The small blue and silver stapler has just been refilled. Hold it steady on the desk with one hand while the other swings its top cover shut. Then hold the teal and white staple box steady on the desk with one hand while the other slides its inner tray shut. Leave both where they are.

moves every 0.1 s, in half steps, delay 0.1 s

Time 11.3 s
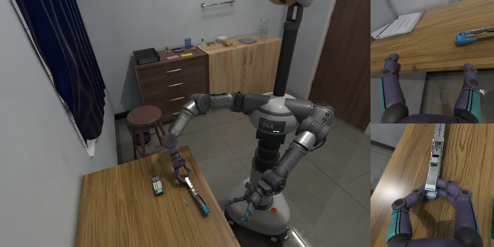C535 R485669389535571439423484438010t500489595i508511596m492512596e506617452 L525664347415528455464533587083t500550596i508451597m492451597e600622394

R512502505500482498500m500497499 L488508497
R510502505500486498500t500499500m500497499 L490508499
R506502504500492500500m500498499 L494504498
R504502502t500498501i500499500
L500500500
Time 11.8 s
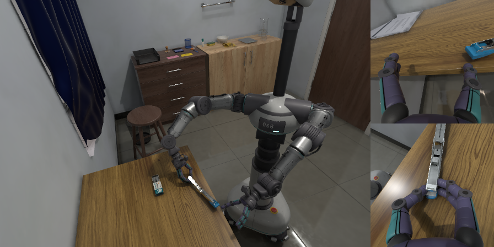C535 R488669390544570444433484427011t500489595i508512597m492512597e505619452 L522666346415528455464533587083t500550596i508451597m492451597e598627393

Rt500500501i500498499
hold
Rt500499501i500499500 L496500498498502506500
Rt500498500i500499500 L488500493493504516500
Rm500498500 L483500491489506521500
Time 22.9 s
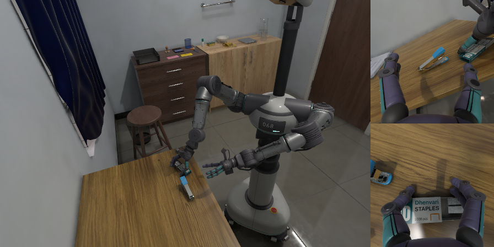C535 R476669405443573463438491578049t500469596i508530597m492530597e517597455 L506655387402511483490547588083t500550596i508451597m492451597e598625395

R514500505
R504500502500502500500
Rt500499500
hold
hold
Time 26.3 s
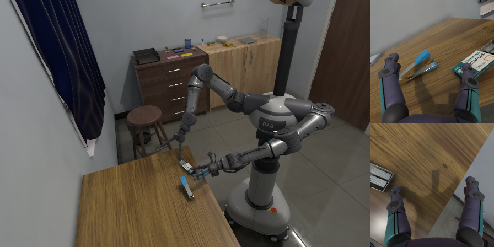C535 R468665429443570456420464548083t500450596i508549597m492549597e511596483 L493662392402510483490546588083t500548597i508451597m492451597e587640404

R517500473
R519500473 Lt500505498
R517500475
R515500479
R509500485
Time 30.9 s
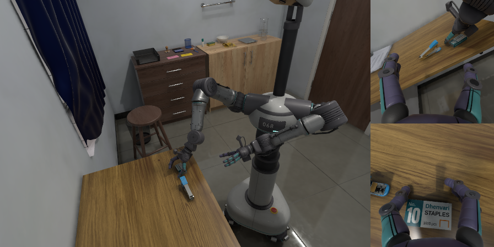C535 R470669402439570463442492581052t500463596i508521597m492532597e513601457 L523648393404524483497548588083t500550596i508451597m492451597e610606394

R450500459500516502500i500494500
R457498450500516502500i500494500
R465498446500516500500i500494500
R471498445500516500500i500494500
R480498453500514500500i500494500
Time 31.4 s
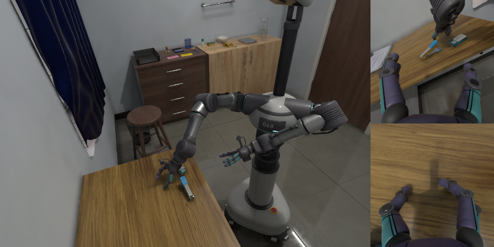C535 R458669389434569473454491589048t500463596i508513597m492532597e512613445 L523648393404524483497548588083t500550596i508451597m492451597e610606394

R490498464498510500500i500494500
R495498480i500494500
Ri500494500
Ri500494500
Rt500509500i500497498m500496500
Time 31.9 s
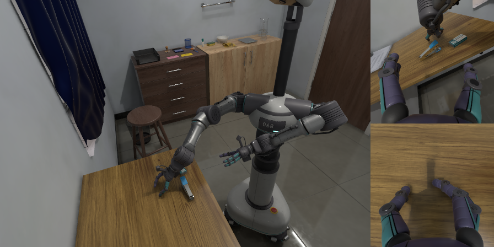C535 R456669383432569476460492591044t500463596i508505597m492532597e514625439 L523648393404524484497548588083t500550596i508451597m492451597e610606394

R500500500t500505500i500498499m500498500
Rt500507500i500499500m500495500
Rt500505500m500495500
Rt500505500m500495500
Rt500505500i500499500m500495500
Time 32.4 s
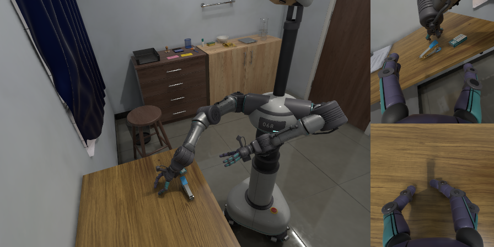C535 R456669383432569476460492591031t500472596i508502597m492527597e514625438 L523648393404524484497548588083t500550596i508451597m492451597e610606394

Rt500505500m500495500
Rt500505500m500495500
Rt500505500m500495500
Rt500506500m500495500
Rt500506500m500495500
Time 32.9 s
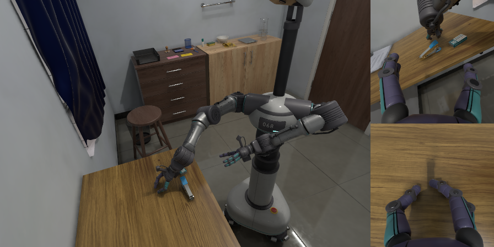C535 R456669383432569476460492591020t500479596i508501597m492520597e514625438 L523648393404524484497548588083t500550596i508451597m492451597e610606394

Rt500506500m500495500
Rt500506500m500495500
Rt500506500m500495500
Rt500506500m500495500
Rt500506500m500495500
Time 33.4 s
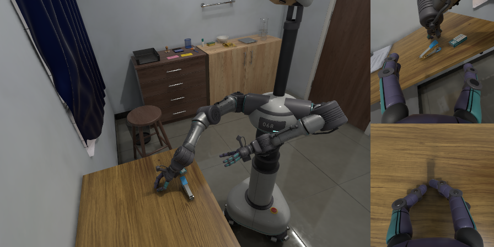C535 R456669383432569476460492591008t500488596i508501597m492513597e514625439 L523648393404524484497548588083t500550596i508451597m492451597e610606394

Rt500506500m500495500
R500498500t500500499i500508500m500498500
R500492502t500495500i500511500m500503500
R498486504t500490500i500514500m500507500
R498482508t500489500i500513500m500510500
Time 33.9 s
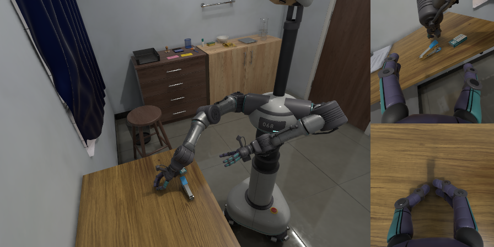C535 R456668383432569476460492591008t500490596i508508597m492510597e514625439 L523648393404524484497548588083t500550596i508451597m492451597e610606394

R501480510t500488500i500513500m500512500
R505478514t500488500i500513500m500512500
R511480517500498500500t500488500i500513500m500512500
R515484521502496498500t500488500i500512500m500512500
R517486523502496498500t500488500i500512500m500512500
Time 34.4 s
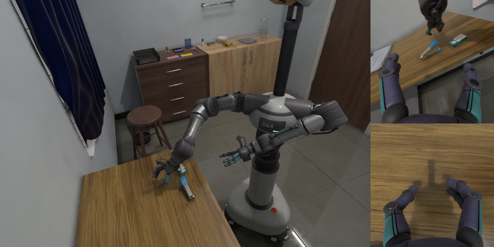C535 R457663386432569475458492591043t500472596i508527597m492526597e513617442 L523648393404524484497548588083t500550596i508451597m492451597e610606394

R519488525500494500500t500488500i500512500m500512500
R521492527500494498500
R523496527500494498500
R525498527502494498500
R525498525502494498500
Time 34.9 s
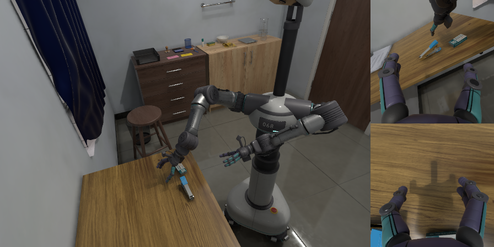C535 R463661393435570472453492588069t500459597i508540597m492540597e513607449 L523648393404524484497548588083t500550596i508451597m492451597e610606394

R525500525500494498500m500501500
R527500523500494500500
R527500521500494500500
R527502521500494498500
R527502521502496498500
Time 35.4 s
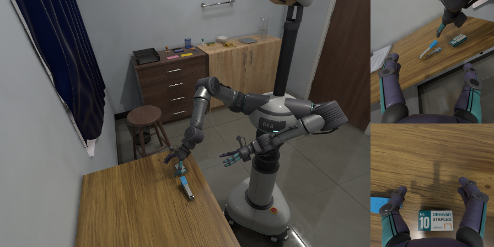C535 R470661400437571468448492585071t500458597i508540597m492541597e515600455 L524648393404524484497548588083t500550596i508451597m492451597e610606394

R527502519502496500500
R527504517
R523508515
R521512511500500498500
R517514509
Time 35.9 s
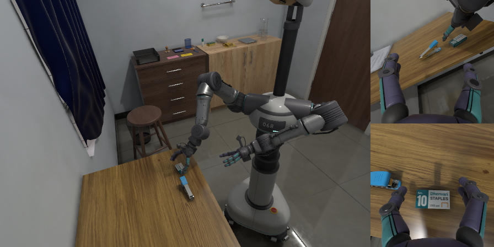C535 R477663404438572468446492584071t500458597i508540597m492541597e518596458 L523648393404524484497548588083t500550596i508451597m492451597e610606394

R510514505
R506518504
R504522502t500502500i500499500
R502520500m500499500
R500514500t500507501i500495501m500496501
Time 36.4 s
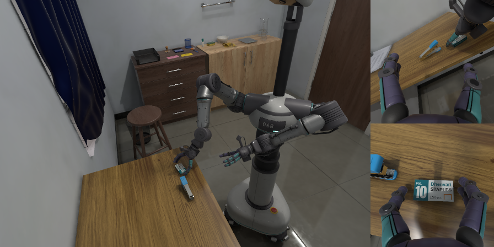C535 R480668405439572467446492584070t500459597i508540597m492541597e517597457 L523648393404524484497548588083t500550596i508451597m492451597e610606394

R500508500t500501500i500499500m500498500
Rt500502500i500498500
Rt500497499i500501499m500502499
Rt500500499i500500499m500500499
Rt500506500i500496500m500495500
Rt500502500i500498500m500498500
Rt500504500i500495500m500496500
